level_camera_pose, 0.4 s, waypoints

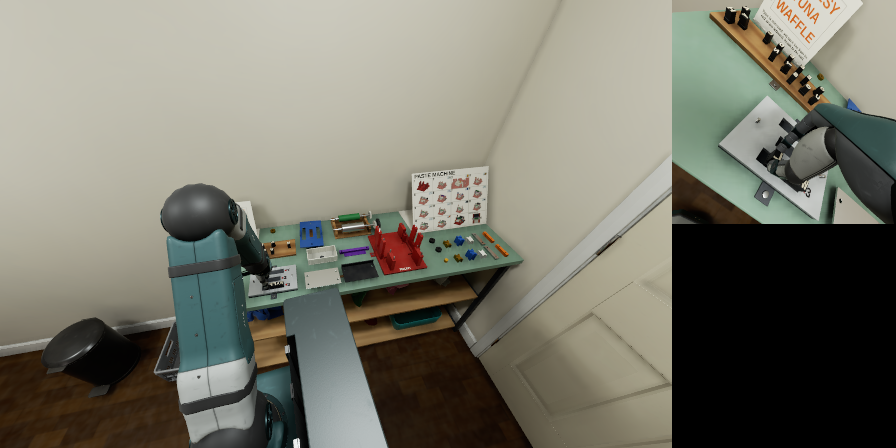R -275 755 510, 2 99 -17, -19 17 97, 6, tips 15 31 124, 16 59 126, 6 44 70. Base. Head -105 41. Camera 797, 0 66 75, 100 0 0
R431689377502599483481517597006t500500500i500500500m500500500 B500500500 E500500

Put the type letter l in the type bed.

R431689377500600495481505598002t500502500i500498499
